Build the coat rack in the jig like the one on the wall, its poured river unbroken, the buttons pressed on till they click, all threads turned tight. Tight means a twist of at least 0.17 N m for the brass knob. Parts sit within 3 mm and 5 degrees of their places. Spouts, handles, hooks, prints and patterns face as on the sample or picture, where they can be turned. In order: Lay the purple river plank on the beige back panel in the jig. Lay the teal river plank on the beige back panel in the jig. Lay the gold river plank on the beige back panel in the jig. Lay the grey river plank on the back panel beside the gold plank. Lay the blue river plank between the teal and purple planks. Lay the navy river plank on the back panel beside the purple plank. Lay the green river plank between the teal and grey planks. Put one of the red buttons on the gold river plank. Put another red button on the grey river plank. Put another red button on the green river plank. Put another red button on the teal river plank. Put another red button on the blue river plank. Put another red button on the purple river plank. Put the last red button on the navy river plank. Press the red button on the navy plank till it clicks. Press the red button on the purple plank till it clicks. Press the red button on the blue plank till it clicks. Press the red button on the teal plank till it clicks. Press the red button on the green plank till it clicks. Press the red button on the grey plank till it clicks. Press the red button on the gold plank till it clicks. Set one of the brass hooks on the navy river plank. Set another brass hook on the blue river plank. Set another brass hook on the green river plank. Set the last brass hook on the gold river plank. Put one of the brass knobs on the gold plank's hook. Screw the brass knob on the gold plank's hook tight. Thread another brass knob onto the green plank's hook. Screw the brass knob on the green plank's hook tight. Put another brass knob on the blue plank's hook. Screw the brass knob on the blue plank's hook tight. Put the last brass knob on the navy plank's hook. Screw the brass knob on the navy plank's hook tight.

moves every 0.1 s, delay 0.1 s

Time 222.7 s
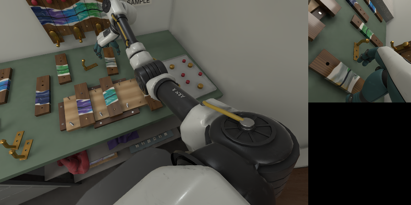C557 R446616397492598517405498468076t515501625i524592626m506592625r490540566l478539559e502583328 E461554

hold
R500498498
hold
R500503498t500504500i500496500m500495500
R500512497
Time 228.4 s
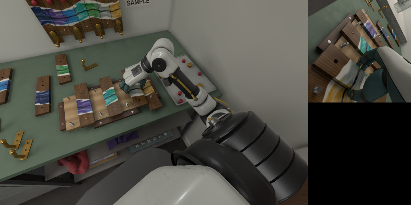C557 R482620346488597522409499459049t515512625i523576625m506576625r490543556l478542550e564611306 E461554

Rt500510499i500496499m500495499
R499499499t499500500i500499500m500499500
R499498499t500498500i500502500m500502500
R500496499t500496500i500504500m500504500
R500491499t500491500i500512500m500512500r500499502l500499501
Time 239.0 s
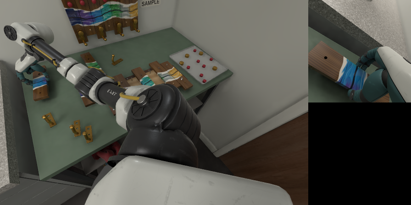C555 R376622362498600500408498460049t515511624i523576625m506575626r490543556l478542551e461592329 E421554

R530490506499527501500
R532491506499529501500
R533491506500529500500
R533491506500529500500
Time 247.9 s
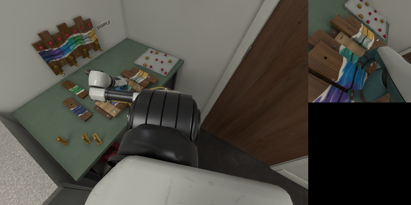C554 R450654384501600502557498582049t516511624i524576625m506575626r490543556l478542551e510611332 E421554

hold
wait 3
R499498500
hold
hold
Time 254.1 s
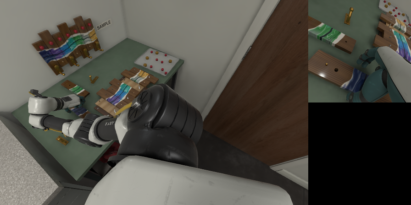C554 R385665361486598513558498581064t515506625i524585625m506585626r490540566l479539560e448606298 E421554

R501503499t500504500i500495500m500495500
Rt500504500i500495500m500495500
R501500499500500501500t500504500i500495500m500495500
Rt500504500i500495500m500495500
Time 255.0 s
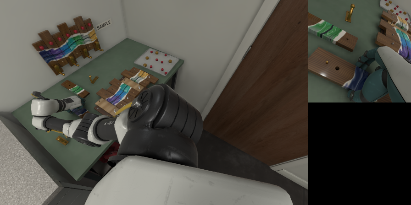C554 R385666362486598513559498581053t515510625i524578626m507577625r490540566l479539560e447606298 E421554

Rt501517498i499492499m499494498r500500497l501500497
Rt501518498i499491499m499492498r500500497l501501497
Rt501518498i499490499m500490499r500500497l501501497
R501499498r500500497
R501495498m500490498r500500497l500500498
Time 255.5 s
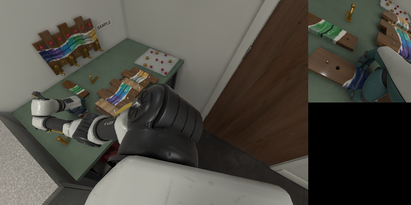C554 R385666362486598513559498581049t515512624i524577625m506577625r490540562l479540556e447606298 E421554

R501489498r500500497l500500498
R503479504500496500500
R507470512500490500500r500501497l500501498
R513468520500482500500
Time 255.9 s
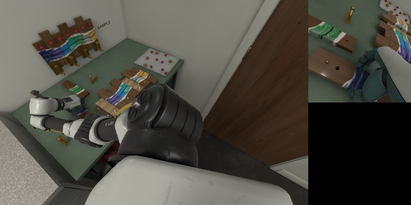C554 R385661363485598512555498583049t515512624i524576626m507576625r490540559l479540553e452609299 E421554

R517470526500476500500
R518479528500472500500r500501499l500501499
R518488528500469500500
R519494525501467500500
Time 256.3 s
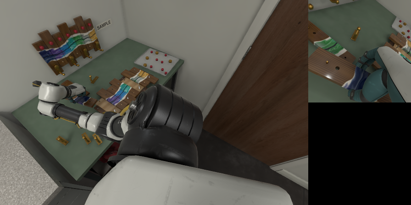C554 R391652374482598506523498597049t515512624i524576626m507576625r490541557l478542552e468616310 E421554

R518496523501467501500r499501499l500500499
R518496520500468501500
R519496517500467500500
R519496514500467500500
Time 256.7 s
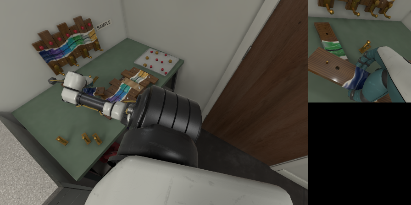C554 R399651383481598497475498597049t515512624i524576626m507576625r490542556l478542551e488615324 E421554

R518496512500468500500
R517496509500468500500
R517497506500468501500
R518497503500468501500
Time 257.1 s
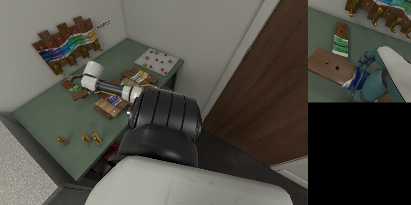C554 R406650387485598489434498575049t515512624i524576626m507576625r490542556l478542551e503605338 E421554

R518497501500468500500
R517497498500467500500t500519497r500501500
R517497495499467500500
R516497491499468500500
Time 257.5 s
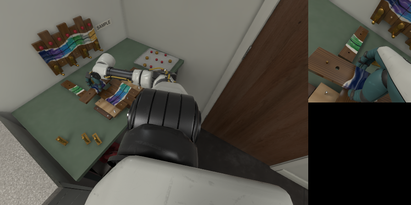C554 R413650387491598483407498537049t515512624i524576626m507576625r490543556l478542551e510592347 E421554

R516497488500468500500
R516497485500468500500
R516496482500467500500
R516497478499467499500
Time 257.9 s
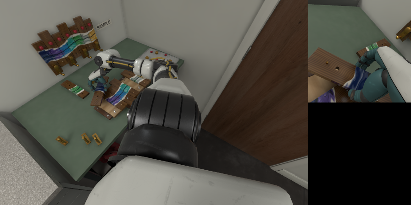C554 R420649382499598481400498491049t514512624i524576626m507576625r490543556l478542551e508588349 E421554

R517497475499467499500
R516497471499467500500
R516497469500467500500
R515500468500469499500
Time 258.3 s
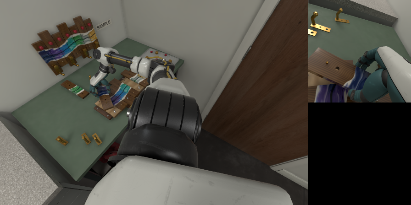C554 R427649371508598483416497446049t514512624i524576626m507576625r490543556l478542551e505589349 E421554

R514504469500473499500
R511508474499479499500
R507511484499487499500
R503509492500494499500
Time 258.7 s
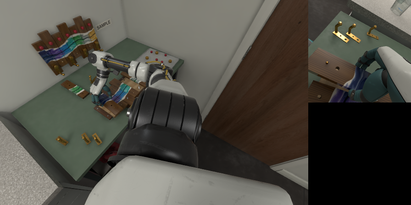C554 R432651361514598487440498420049t514512624i524576626m507576625r490543556l478542551e503594346 E421554

R501504496500498500500
hold
hold
hold
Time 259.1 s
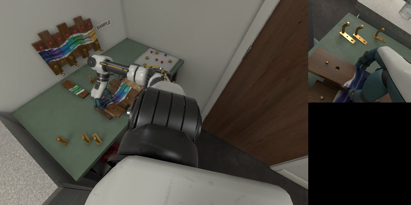C554 R433654359514598487443497418049t514512624i524576626m507576625r490543556l478542551e503595345 E421554

R500500500
R500501500500501500500t502519498m499491498
R500502499
R501503499
R500504499
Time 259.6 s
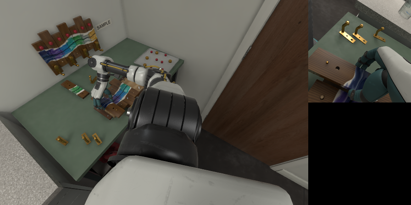C554 R433655360514598487442497419049t515512624i523576626m506576625r490543556l478542551e503596345 E421554

R500504499
R500504499
R500504499
R500504499
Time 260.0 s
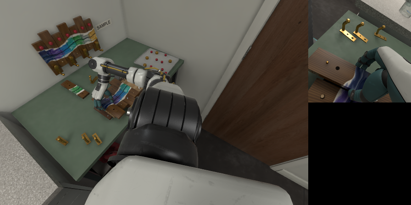C554 R433657360514598487442497419049t515512624i523576626m506576625r490543556l478542551e502597344 E421554

R501504499
hold
R500501499
hold
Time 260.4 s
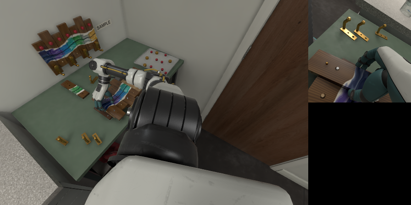C554 R433659360514598487442497419049t515512624i523576626m506576625r490543556l478542551e501598344 E421554

R500501499500501500500
hold
hold
R500495499
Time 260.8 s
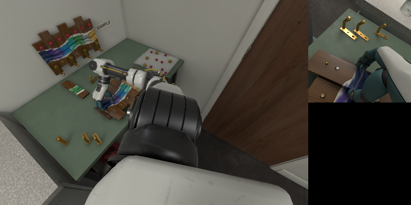C554 R432659360514598487442498419049t515512624i524576626m506576625r490543556l478542551e501598344 E421554

R500489499t500518497
R500485499
R500485498
R500489498
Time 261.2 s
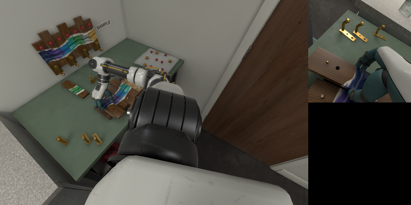C554 R433656360514598487441498419049t515512624i523576626m506576625r490543556l478542551e503596345 E421554

hold
hold
hold
hold
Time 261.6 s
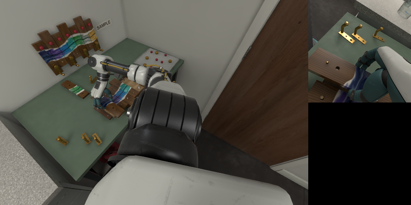C554 R433653360514598487441498419049t514512624i523576626m506576625r490543556l478542551e503595346 E421554

hold
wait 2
R500500499500499500500
R500502499
R500503498
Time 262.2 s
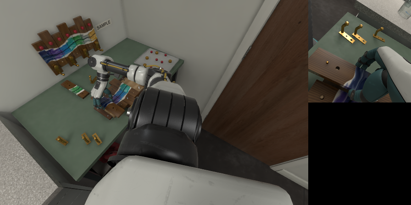C554 R432654360514598487442497418049t514512624i523576626m506576625r490543556l478542551e503595345 E421554

R500503498
R500504499
R500504499
R501504499
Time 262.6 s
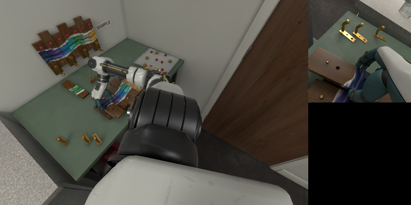C554 R432657360514598487442497419049t514512624i523576626m506576625r490543556l478542551e502597344 E421554

R501504499
R500504499
R500504499
R500502499
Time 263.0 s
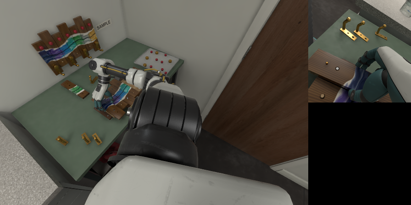C554 R432659360514598487442497418049t514512624i524576626m506576625r490543556l478542551e501598343 E421554

R500501499
hold
hold
R500500499499500500500t500509499i500495499m500495499
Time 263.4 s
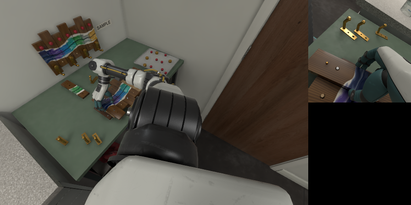C554 R432659360514598487442498418049t515512624i524576626m506576625r490543556l478542551e500598343 E421554

Rt500499500i500499500m500499500
R500498499t500498500i500502500m500502500
R501496499t500496500i500504500m500504500
R501490499t500491500i500513500m500512500r500499502l500499501
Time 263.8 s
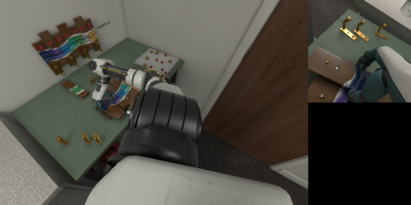C554 R433659360515598487442497418053t515510624i524578626m506578626r490543556l478542551e501598343 E421554

R499484499500501501500t500489500i500515499m500515499r500500504l501497503
R492478503500506501500t500493500i500510499m500511499r500499504l500499504
R484477508500513500500i500504500m500504500r500497504l501499503
R476483515500522500500t500501500r500498504l501500505
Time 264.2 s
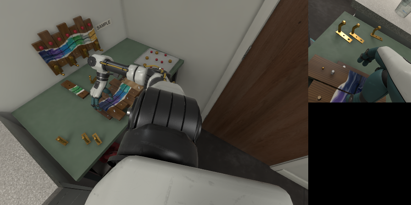C554 R430652361513598486438497422077t515500624i524592625m506593625r490542560l478540554e502595345 E421554

R471491519500528500500r500498504
R471496521500531501500r500500502l500500504
R474497520501531501500r500500502
R479497520501531501500
